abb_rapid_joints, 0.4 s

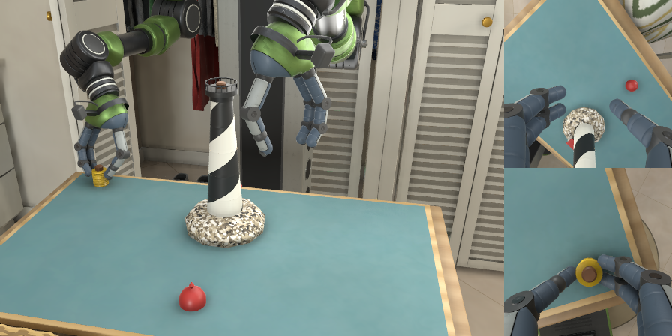R joints 7 -20 112 41 -77 77, 416 -188 43, 34 -4 -94, -9 -100 0, 23, tips 0 -20 145, 12 20 146, -12 19 146. L joints 6 12 113 23 -88 139, 578 241 230, 12 10 -99, 78 -63 3, 51, tips 0 34 146, 12 -34 147, -12 -33 147. Torso joints 674. Base. Camera 1209 408 499, -85 -29 -43, -32 95 0
T_ROB_R: MoveAbsJ [6.7,-19.7,112.2,41.5,-77.5,77.2], vmax, fine, tool0;
T_ROB_R: g_MoveTo 22.7;
T_ROB_R: Set_thumb [0.0,-20.4,144.9];
T_ROB_R: Set_index [11.5,19.6,146.4];
T_ROB_R: Set_middle [-11.5,19.3,146.5];
T_ROB_L: MoveAbsJ [5.8,11.9,113.3,22.7,-88.2,138.9], vmax, fine, tool0;
T_ROB_L: g_MoveTo 50.5;
T_ROB_L: Set_thumb [0.0,34.1,145.6];
T_ROB_L: Set_index [11.5,-33.6,146.6];
T_ROB_L: Set_middle [-11.5,-33.4,146.7];
Set_torso [674.2];
Set_base [0.0,0.0,0.0];

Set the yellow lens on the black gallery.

T_ROB_R: MoveAbsJ [6.7,-19.8,112.3,41.5,-77.5,77.2], vmax, fine, tool0;
T_ROB_R: g_MoveTo 7.8;
T_ROB_R: Set_thumb [0.0,-12.4,142.9];
T_ROB_R: Set_index [11.5,13.5,144.4];
T_ROB_R: Set_middle [-11.5,13.2,144.4];
T_ROB_L: MoveAbsJ [14.1,17.1,97.8,33.8,-86.4,132.3], vmax, fine, tool0;
T_ROB_L: g_MoveTo 46.7;
T_ROB_L: Set_thumb [0.0,32.0,145.6];
T_ROB_L: Set_index [11.5,-31.6,146.4];
T_ROB_L: Set_middle [-11.5,-31.4,146.6];
